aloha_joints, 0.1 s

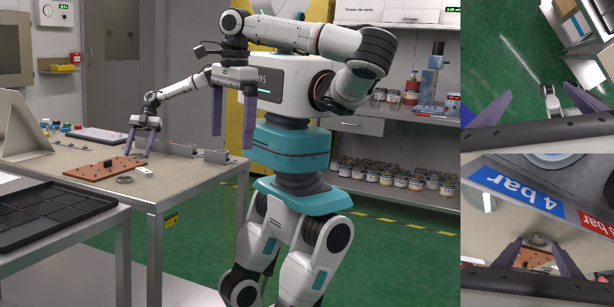R joints 104 106 -129 67 -39 69 76, 300 -610 17, 46 47 -75, -72 69 0, 74. L joints 125 51 -100 113 -63 97 -119, 382 219 271, 0 0 -100, 0 -100 0, 128. Torso joints 361. Base. Camera 953 1119 512, -52 -82 -25, -85 52 5
[2.180, 0.892, -1.752, 1.968, -1.107, 1.699, -2.070, 1.00, 1.821, 1.852, -2.254, 1.164, -0.672, 1.200, 1.327, 0.58, 0.361, 0.000, 0.000, 0.000]

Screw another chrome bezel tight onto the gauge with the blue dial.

[2.180, 0.893, -1.752, 1.968, -1.107, 1.699, -2.071, 1.00, 1.760, 1.836, -2.158, 1.210, -0.793, 1.205, 1.381, 0.58, 0.361, 0.000, 0.000, 0.000]
